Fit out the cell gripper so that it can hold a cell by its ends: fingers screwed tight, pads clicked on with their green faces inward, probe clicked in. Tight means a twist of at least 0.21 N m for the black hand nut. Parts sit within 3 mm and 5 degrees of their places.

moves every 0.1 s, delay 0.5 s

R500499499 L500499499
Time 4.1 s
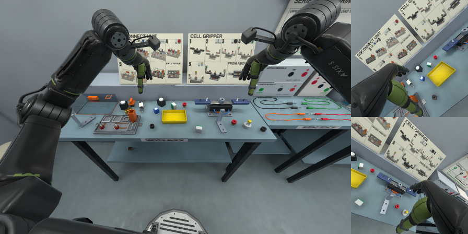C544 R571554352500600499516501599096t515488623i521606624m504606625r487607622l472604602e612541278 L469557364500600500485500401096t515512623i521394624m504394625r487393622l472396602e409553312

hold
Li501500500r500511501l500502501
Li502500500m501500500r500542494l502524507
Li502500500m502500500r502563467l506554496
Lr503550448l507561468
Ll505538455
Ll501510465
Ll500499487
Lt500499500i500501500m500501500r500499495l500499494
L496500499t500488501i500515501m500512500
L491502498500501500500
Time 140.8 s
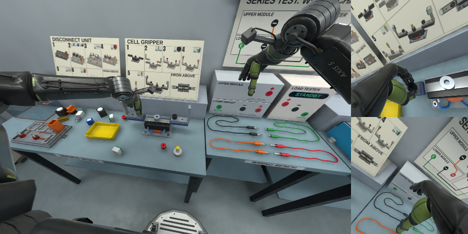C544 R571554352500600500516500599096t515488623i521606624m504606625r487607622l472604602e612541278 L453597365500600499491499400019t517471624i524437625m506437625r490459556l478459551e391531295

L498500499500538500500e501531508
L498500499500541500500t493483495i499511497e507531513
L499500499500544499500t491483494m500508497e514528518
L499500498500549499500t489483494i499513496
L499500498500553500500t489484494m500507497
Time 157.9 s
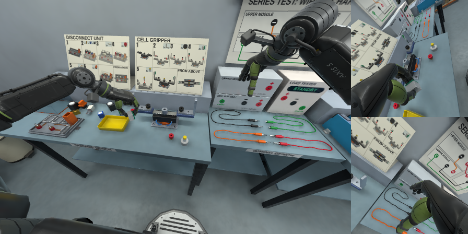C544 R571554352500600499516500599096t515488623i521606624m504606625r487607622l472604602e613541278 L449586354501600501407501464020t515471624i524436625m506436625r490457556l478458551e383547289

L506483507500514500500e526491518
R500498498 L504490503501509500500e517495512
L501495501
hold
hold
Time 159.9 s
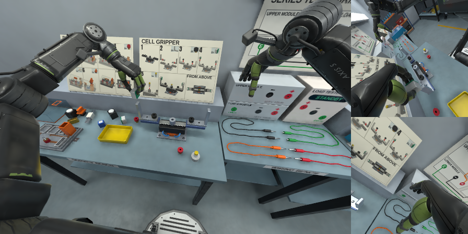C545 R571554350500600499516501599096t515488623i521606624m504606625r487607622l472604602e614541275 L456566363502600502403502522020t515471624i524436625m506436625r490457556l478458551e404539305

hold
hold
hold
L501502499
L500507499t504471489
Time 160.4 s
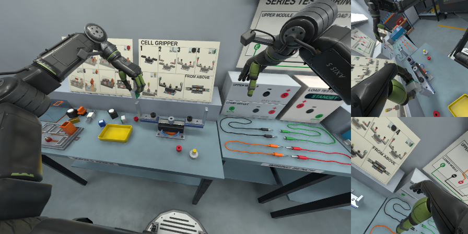C545 R571555352500600499516501599096t515488623i521606624m504606625r487607622l472604602e613541277 L456566364502600501403502522020t514471624i524436625m508436625r490457556l478458551e404539307

L500509498
L500508497
R500499498 L500507497
L500505497
L500503498
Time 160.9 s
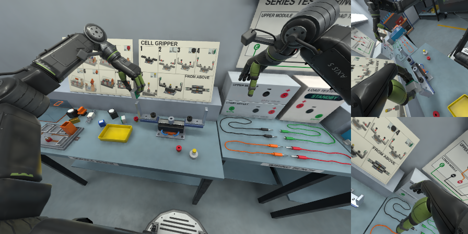C544 R571554352500600500516500599096t515488623i521606624m504606625r487607622l472604602e613541278 L456567364502600501403502522020t514471624i524436625m508436625r490457556l478458551e403540307

hold
hold
hold
hold
L500500499
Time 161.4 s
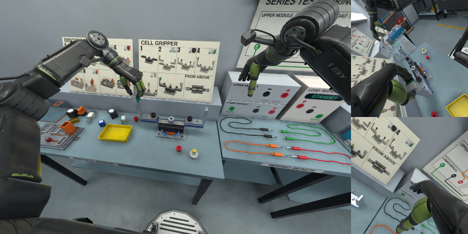C544 R571554352500600500516500599096t515488623i521606624m504606625r487607622l472604602e613541278 L456571364502600501403502522020t515471624i524436625m508436625r490457556l478458551e402542307

L500502500501498500500
L500502500
L499502500500498500500
L500503499
L500504499t505471489i498512496
L500504499
L500504499
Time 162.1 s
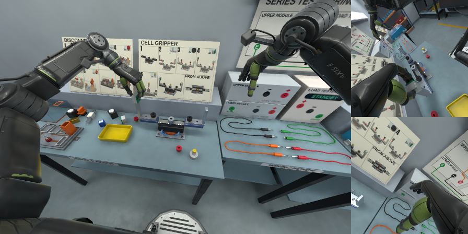C544 R571555352500600499516500599096t515488623i521606624m504606625r487607622l472604602e613541278 L455572364502600502402502520020t515471624i524436625m508436625r490457556l478458551e401542306

L501504498
L500504498
L500504499
L501504499
L501504498
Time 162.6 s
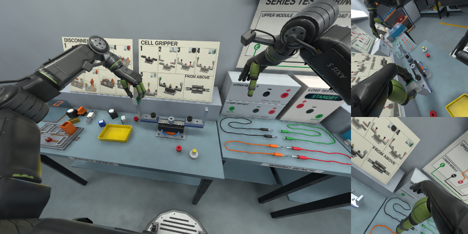C544 R571555352500600499516500599096t515488623i521606624m504606625r487607622l472604602e613541278 L455575364502600502402502519020t517472624i524436625m508437625r490457556l478458551e401544306

L500504498
L500504498
L501504498
L501504499
L500504499
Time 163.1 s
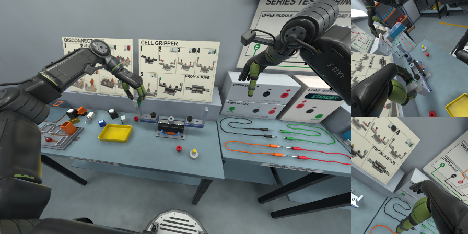C544 R571554352500600499516500599096t515488623i521606624m504606625r487607622l472604602e613541278 L455578364502600502402502519020t517472624i524436625m508437625r490457556l478458551e401545306

L500504498
L500504498
L500505499
L500506498
hold
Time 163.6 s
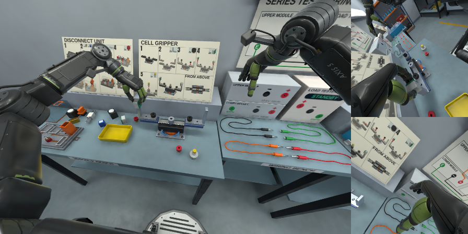C544 R571554352500600500516500599096t515488623i521606624m504606625r487607622l472604602e613541278 L455581364502600502402502519020t517472624i524436625m508437625r490457556l478458551e400546306

hold
Lt502477492i498509497m498513494
L500504499t500492498i499503499m499505498
L500503499t500501500i500499500m500499500
Lt500503500i501497500m501497500
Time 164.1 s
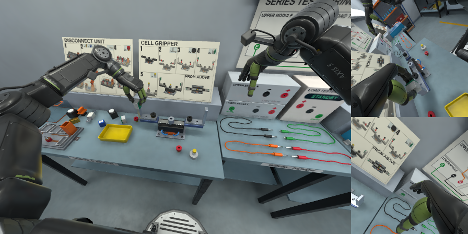C544 R571554352500600500516500599096t515488623i521606624m504606625r487607622l472604602e613541278 L455582365503600503402502519020t516472624i524436625m508437625r490457556l478458551e400547306

L500502499t500504500i500495500m501495500
L500499499t500508500i500490500m500490500r500502504l501502502
L500494498t500506500i500494500m498492500r500501503l500501503
L500489498t499505500i500495500m498494500r500502507l500502506e502493501
L497481499500498500500r500501504e502489501
L494473502500496500500r500500504l500500503
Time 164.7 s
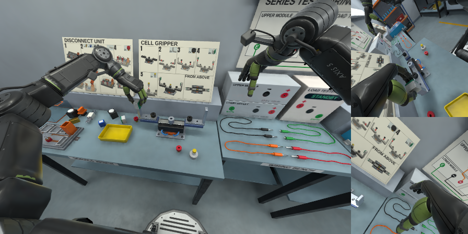C544 R571555352500600499516501599096t515488623i521606624m504606625r487607622l472604602e613541278 L455583364502600502402502519029t516476624i524432625m509433625r490457556l478458551e400547306

L487473504500493500500r500500502l501500502
L481478506500491501500r500500502
L474495508500488501500
L470514509500487501500r500501501l500500501
L467533510499486501500r500501501
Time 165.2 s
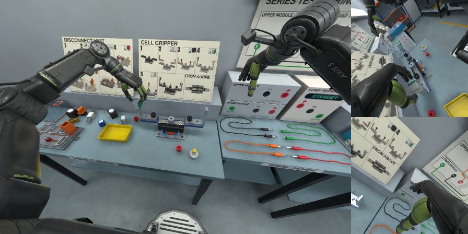C544 R571554352500600499516500599096t515488623i521606624m504606625r487607622l472604602e613541278 L453573365502600502401502515042t515482624i524425625m507425625r490459563l478460558e400543305

L467544511499486501500r500501501e489515492
L469548510500486501500r500500501e489514491
L472547508501487500500
L477545506500488500500
L481542505500489501500
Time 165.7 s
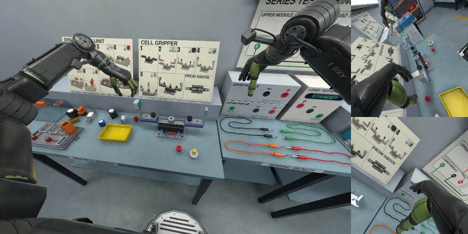C544 R571554352500600500516500599096t515488623i521606624m504606625r487607622l472604602e613541278 L440577370501600501400501494042t515482624i524425625m507425625r490460565l478461559e395545302

L486534504500491501500
L490526502500493501500
L495516501500496500500
L497508500501498500500
hold
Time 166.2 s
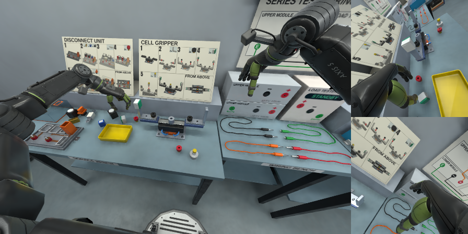C544 R571554352500600500516500599096t515488623i521606624m504606625r487607622l472604602e613541278 L425603375500600500404500471042t515482624i524425625m507425625r490460566l478461559e391554298

hold
hold
hold
hold
L502499499
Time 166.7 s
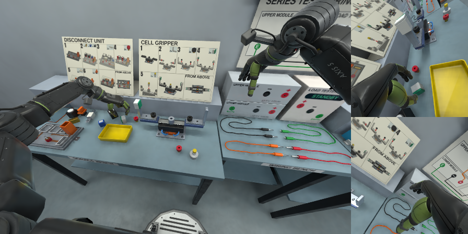C544 R571554352500600499516500599096t515488623i521606624m504606625r487607622l472604602e613541278 L422612377500600500407500464042t515482624i524425625m507425625r490460566l478461559e390557297

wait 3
L501503499500499500500t500497500m500501500
L500508499500498500500t501487498i499505500m500505499r500500498l501500499
L500514498499498500500t500495499i500501500m500502500r500500499l501500500
L500517498500498500500t501486497i499507499m499507498r500500498l500500498
L501513499t499505501i500500501m500500501r500500501l500500501
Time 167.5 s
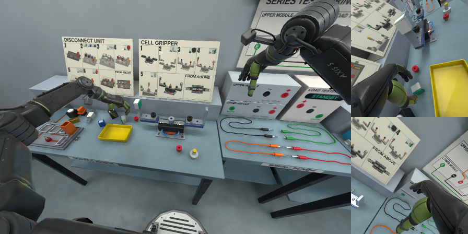C544 R571554352500600499516500599096t515488623i521606624m504606625r487607622l472604602e613541278 L422612377500600500407500464042t515482624i524425625m507425625r490460566l478461559e390557297

L500507499m500499501
L501503499500500500500t499509502i501498501
Lt500503501
hold
Lt500494500i500506500m500505500
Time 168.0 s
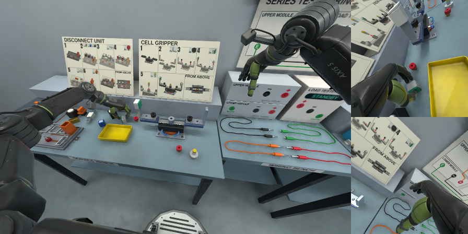C544 R571554352500600499516500599096t515488623i521606624m504606625r487607622l472604602e613541278 L422619377500600500408500461025t516471623i523430625m506430624r490460565l479461558e391560297

hold
Lt500494500i500507500m500505500
Lt500495500i500507500m500505500
Lt500498500i500507500m500505500
Li500503499m500501500
Lt502486496i499507497m500504498r500500499l500500499
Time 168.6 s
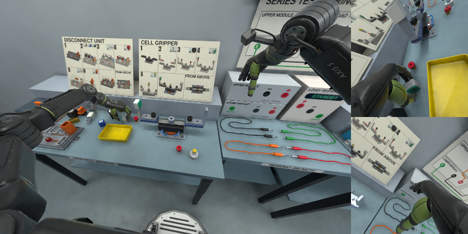C544 R571554352500600499516500599096t515488623i521606624m504606625r487607622l472604602e613541278 L422620377500600500408500461030t515476625i524431626m506430625r490460566l479461560e391561297

Lt503473491i498511496m499509496r500500497l500500497
Lt504467487i497516495m499514494l501500497
Li497516494r500500497
Li497518494m500515494r500500497l501499498
L500495499i497518493l501500498
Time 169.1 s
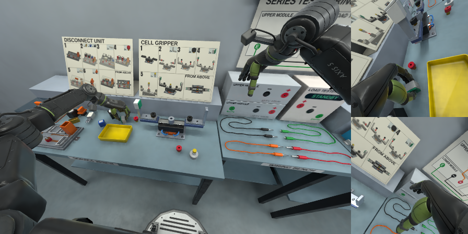C544 R571554352500600499516500599096t515488623i521606624m504606625r487607622l472604602e613541278 L422620377500600500408500461023t514474625i524437626m506435626r490460566l479461560e391561297

L500491499r500500497l500500498e501494502
L501485499r500500497l500500498
L501482499
L501485498i497517494r500499498l500499498
L501489498
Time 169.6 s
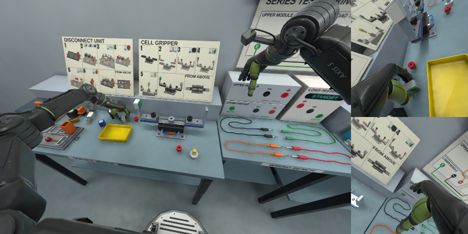C544 R571554352500600499516500599096t515488623i521606624m504606625r487607622l472604602e613541278 L422620377500600500408500461020t515471624i524437626m507435625r490460562l479460556e391561297

L501494499
Lr499499498l500499499
L501498499
hold
L501497499r500498499l500500499
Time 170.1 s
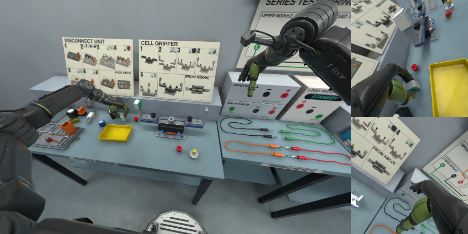C544 R571555352500600500516500599096t515488623i521606624m504606625r487607622l472604602e613542278 L422614377500600500408500461020t515471624i524437626m507435625r490459558l479460553e390558297

L504493498
L507486497500501500500
L513474496500503500500
L519462495500504500500
L524452495500505500500e503481505
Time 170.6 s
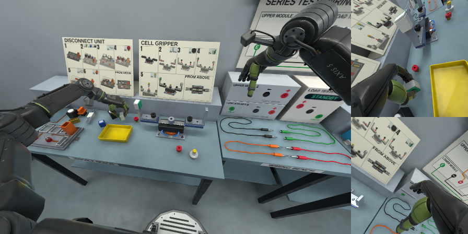C544 R571555352500600499516500599096t515488623i521606624m504606625r487607622l472604602e613542278 L422613377500600500408500461020t515471624i524437626m507435625r490458556l478458551e390558297

L526446494500506500500e507479508
L528443493500506500500e509479508
L529444493499506499500e513479511
L530448493499506499500e515480511
L534455493500506500500
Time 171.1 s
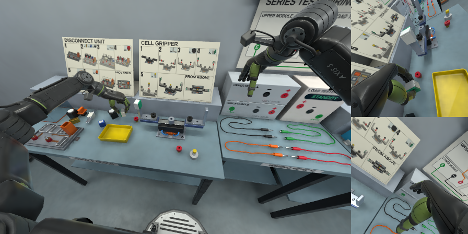C544 R571555352500600499516500599096t515488623i521606624m504606625r487607622l472604602e613542278 L428600375500600500406500465020t515471624i524437626m507435625r490457556l478459551e390552297

L541468491500506500500t505469488m498515493
L548480489500506500500
L554493487500506500500e517494511
L558501486500506499500e520496514
L560504486500505499500e523499515
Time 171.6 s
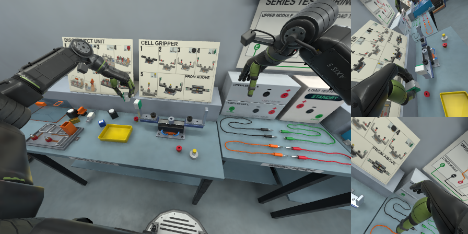C544 R571554352500600499516500599096t515488623i521606624m504606625r487607622l472604602e613541278 L444571372501600500403500476020t515471624i524437626m507435625r490457556l478459551e396540302

L560505486500505499500e526501516
L561505486500506500500e532499517
L560505486500506500500e535497516
L559505486500506499500e537499515
L560504486500506499500e541500514
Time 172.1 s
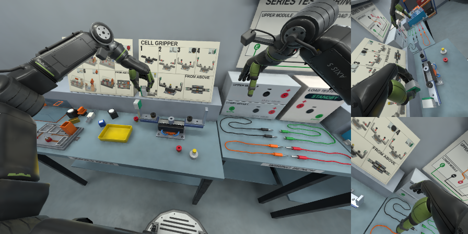C544 R571555352500600500516500599096t515488623i521606624m504606625r487607622l472604602e613541278 L472565366501600499401500487020t515471624i524437626m506436625r490457556l478459551e406537309

L559505486500506499500e543501512
L559505486501506499500e546501510
L552504488501505499500e543502507
L544503489500504499500e539501504
L530501492500503499500
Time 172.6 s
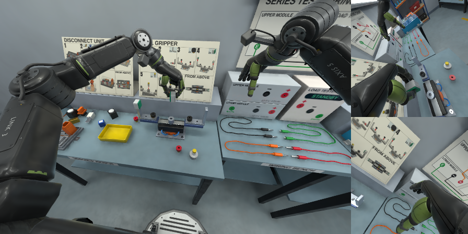C544 R570554352500600499516500599096t515488623i521606624m504606625r487607622l472604602e612541278 L505568358501600499400501498020t515471624i524437626m506436625r490457556l478459551e425536317

L517500495
L506499497
hold
hold
hold
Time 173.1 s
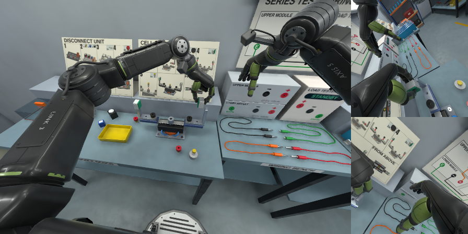C544 R570555352500600500516500599096t515488623i521606624m504606625r487607622l472604602e612541278 L534571352501600498400501509020t515471624i524437626m506436625r490457556l478459551e446536319

L499499499
hold
L498499499
L497500499
hold
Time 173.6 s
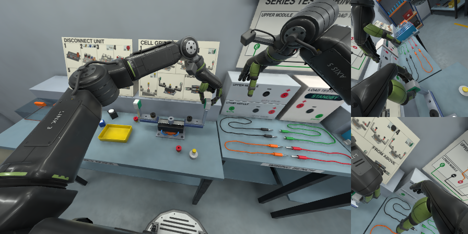C544 R570554352500600500516500599096t515488623i521606624m504606625r487607622l472604602e612541278 L536572351502600499400502509020t515471624i524437626m506436625r490457556l478459551e448536319

hold
hold
L498499499
L498502499501501501500t503469488
L498504499501502501500
L499504499
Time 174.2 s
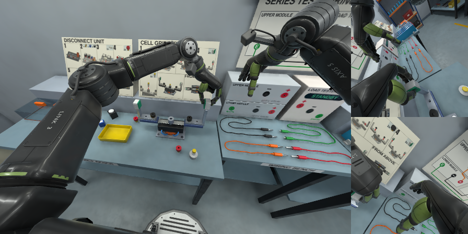C544 R570555352500600500516500599096t515488623i521606624m504606625r487607622l472604602e612541278 L536572351502600499400502509020t515471624i524437626m506436625r490457556l478459551e447537320

L499504499
L499504498
L499504498
L498505499
L498504499
L498504499
L498505499
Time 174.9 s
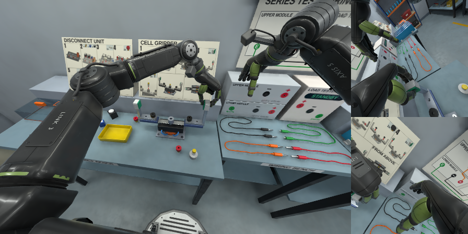C544 R570555352500600500516500599096t515488623i521606624m504606625r487607622l472604602e612541278 L536574351501600499401501511020t515471624i524437626m506436625r490457556l478459551e448538320

L498505499
L498504499
L498504499
L498504499
L498504499
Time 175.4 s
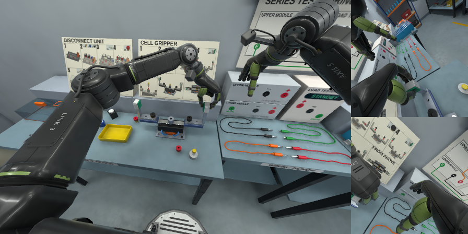C544 R570555352500600500516500599096t515488623i521606624m504606625r487607622l472604602e612541278 L536578351501600499401501511020t515471624i524437626m506436625r490457556l478459551e447540320

L498504499
L498505499
L498505499
L498504499
L498505499
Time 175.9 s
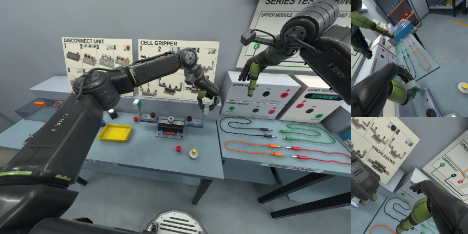C544 R570555352500600500516500599096t515488623i521606624m504606625r487607622l472604602e612541278 L536580351501600499401501511020t515471624i524437626m506436625r490457556l478459551e447541320

hold
hold
Lt502482495i498510497m500508497
L498503499t500498500i500501500m500501500
Lt500502500i500498500m500498500
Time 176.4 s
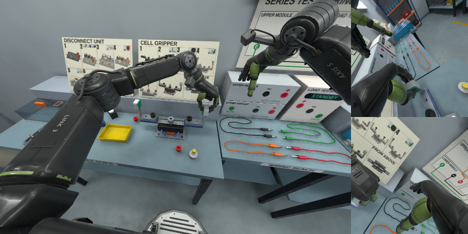C544 R570554352500600500516500599096t515488623i521606624m504606625r487607622l472604602e612541278 L536582351501600500401501511020t514471624i524437626m506436625r490457556l478459551e446542321

L498502499t500504500i500496500m500496500
L498501499t500508500i500490500m500491500r500501502l500501501
L498497499t501508500i500490499m500490500r500502504l500501504
L499494498t501505500i500495499m500496500r500503505l500501503
L499491498t500504500i500497500m500498500r500501506l501501505
L498485496500499500500t500511500i500490500m500491500l501500503
L496481492500498500500t500510500r500499503l500500503e495486498
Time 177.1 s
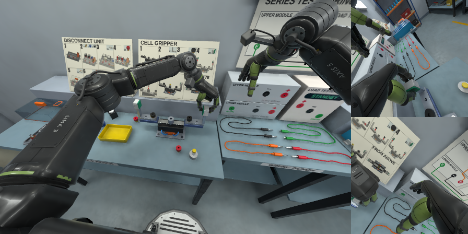C544 R570555352500600499516501599096t515488623i521606624m504606625r487607622l472604602e612541278 L535583351500600499401500511030t514476624i524431626m506430625r490457556l478459551e447543320

L493484484500497500500r500500502l500500502
L490492476500496500500i500498500r500500502
L486507468500494500500l501500501
L483520462500493500500r500501501l501500501
L482529458500493500500e470501495
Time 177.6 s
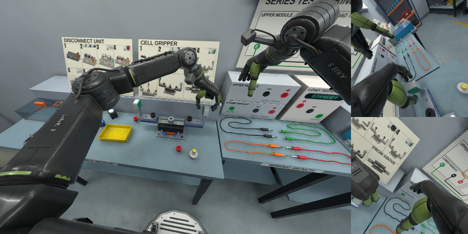C544 R570555352500600500516500599096t515488623i521606624m504606625r487607622l472604602e612541278 L534576349500600499400500509058t515490625i524416625m506417625r490459564l478460557e445539320

L482532458500493500500l500501501e473500494
L484530462500494500500e480501495
L487525469500496500500e485501496
L491516478500497500500e493503498
L494509486e496503499
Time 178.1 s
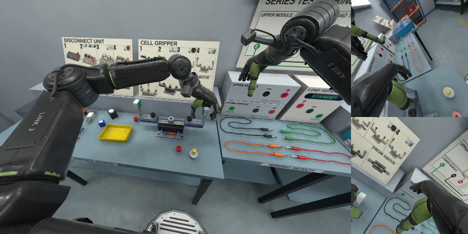C544 R570554352500600500516500599096t515488623i521606624m504606625r487607622l472604602e612541278 L528583333500600500400500498061t515491624i524415625m506416625r490460566l479460559e430537318

L497504493499499500500
L499501498
hold
hold
hold
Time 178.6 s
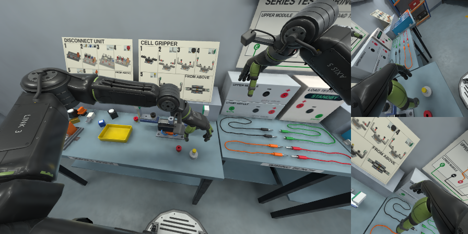C544 R571555352500600499516500599096t515488623i521606624m504606625r487607622l472604602e612541278 L522595319500600501400500490061t515491624i524415625m506416625r490460566l478461560e423537316

Lt500502500i499497500m500505499
Lt500508501i496490501m499521490
Lt500516500i494486500m499534472
Lt500518499i494486499m500532457
Li495489498m501518466
Li498494498m501506482
Lt500502499i498498499m501502493
